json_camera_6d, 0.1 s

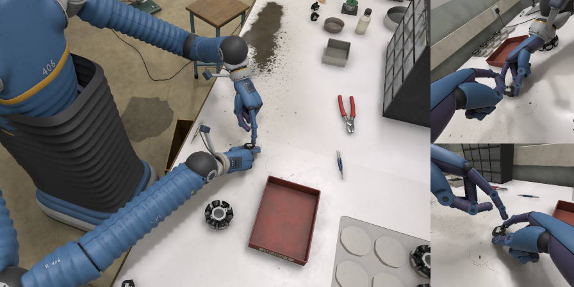R 72 23 1028, 5 -14 99, 100 4 -4, 0, tips 25 59 142, 24 97 145, 6 31 67, -9 29 62. L 79 -56 1026, -13 75 65, -65 -56 52, 0, tips 35 -90 107, 30 -118 142, 5 -31 68, -8 -28 61. Camera 858, -1 -58 -81
{"right": {"position": [0.072, 0.023, 1.028], "rotation": [0.029, -0.990, -0.137, 0.999, 0.035, -0.041], "gripper": 0.000, "thumb": [0.025, 0.059, 0.142], "index": [0.024, 0.097, 0.145], "middle": [0.006, 0.031, 0.067], "ring": [-0.009, 0.029, 0.062]}, "left": {"position": [0.079, -0.056, 1.026], "rotation": [-0.750, 0.353, -0.560, -0.649, -0.560, 0.515], "gripper": 0.000, "thumb": [0.035, -0.090, 0.107], "index": [0.030, -0.118, 0.142], "middle": [0.005, -0.031, 0.068], "ring": [-0.008, -0.028, 0.061]}}

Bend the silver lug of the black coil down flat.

{"right": {"position": [0.072, 0.023, 1.028], "rotation": [0.029, -0.990, -0.137, 0.999, 0.035, -0.042], "gripper": 0.000, "thumb": [0.026, 0.064, 0.140], "index": [0.024, 0.093, 0.145], "middle": [0.006, 0.030, 0.068], "ring": [-0.009, 0.029, 0.062]}, "left": {"position": [0.075, -0.051, 1.041], "rotation": [-0.750, 0.353, -0.560, -0.648, -0.560, 0.515], "gripper": 0.000, "thumb": [0.035, -0.090, 0.106], "index": [0.030, -0.118, 0.142], "middle": [0.005, -0.031, 0.067], "ring": [-0.008, -0.028, 0.061]}}
